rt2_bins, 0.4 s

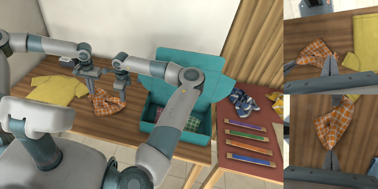R 570 -35 68, 0 0 -100, 100 0 0, 2. L 560 144 91, -1 0 -100, 0 100 0, 2. Base. Camera -125 -287 840, 70 15 -70, 24 -97 3

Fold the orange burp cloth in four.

0 153 128 107 128 128 128 253 152 128 103 128 128 128 254 128 128 128
